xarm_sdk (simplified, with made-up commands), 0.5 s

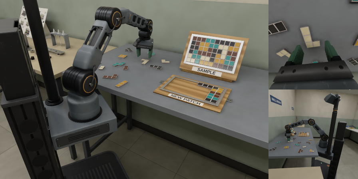R 526 284 45, 0 0 -100, -65 76 0, 66. Base. Camera -66 -810 500, 37 79 -50, 90 -43 -1
arm.set_servo_cartesian([525.8, 283.7, 44.7, 179.7, 0.0, -139.5])
arm.set_gripper_position(595)
base.move(0.0, 0.0, 0.0)

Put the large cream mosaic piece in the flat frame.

arm.set_servo_cartesian([528.5, 282.6, 24.5, 179.7, 0.1, -139.5])
arm.set_gripper_position(600)
base.move(0.1, 0.0, 0.0)
